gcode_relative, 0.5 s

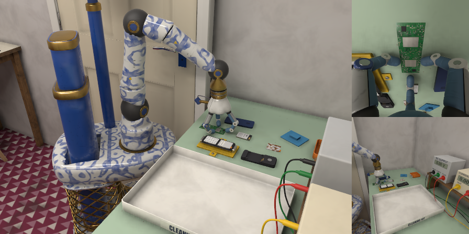R 381 -118 2, 7 -6 -100, 93 36 4, 47, tips 0 -31 133, 27 16 133, -27 16 133. Base. Camera 53 -1119 698, 13 84 -52, 99 -16 -1

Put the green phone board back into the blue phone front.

G91 G1 X0.0 Y0.1 Z-1.2 A0.0 B0.0 C0.0 S28.9
M100 (thumb) 0.0 -1.8 0.6
M100 (index) -1.1 -1.1 -1.3
M100 (middle) 1.6 -1.9 -1.8
